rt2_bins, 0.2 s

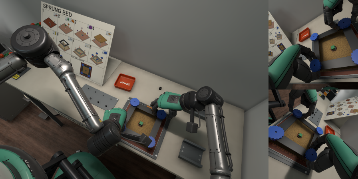R 535 -155 56, 0 1 -100, -24 97 1, 36, tips 15 20 124, 24 70 126, 6 71 125, -10 40 66, -22 39 59. L 383 -63 57, 0 1 -100, -83 -56 0, 37, tips 15 -18 125, 24 -70 126, 6 -70 126, -10 -40 66, -22 -39 60. Base. Camera 257 -211 603, 45 34 -83, 65 -76 4

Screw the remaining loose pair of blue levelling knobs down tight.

0 128 128 128 128 128 125 201 128 133 127 128 125 127 128 125 127 128 128 127 128 128 127 128 128 128 128 128 125 202 128 120 126 128 132 127 128 131 126 128 128 126 129 128 126 128 128 128
